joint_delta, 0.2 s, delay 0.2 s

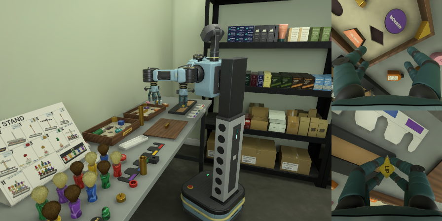R joints 102 -3 -106 112 -84 70 151, 262 84 77, 0 0 -100, -77 64 0, 8, tips 19 -11 131, 19 13 131, -19 13 131, -19 -13 131. L joints 88 35 -96 87 -91 83 41, 521 154 77, -1 0 -100, 98 -18 -1, 81, tips 19 49 131, 19 -49 131, -19 -49 131, -19 49 131. Torso joints 699. Base. Camera -826 1320 553, 69 -66 -30, -70 -72 -1

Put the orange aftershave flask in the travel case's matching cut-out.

R500501500500500500500492t499509496i501484492m501485493r501515493 L499451503474501504523501t500500500i500500500m500500500r500501500 B500500500
